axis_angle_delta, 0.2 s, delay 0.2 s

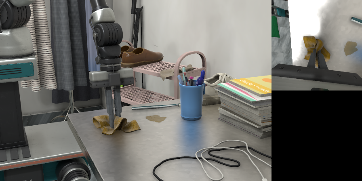R 282 -413 768, 0 -14 -99, 100 -1 0, 9. Camera -31 -1560 1212, 30 91 -28, 95 -32 -3

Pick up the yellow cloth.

position: 0.4 0.2 0.6; rotation: 0.71 0.70 -0.08 0.3; gripper: 0.4
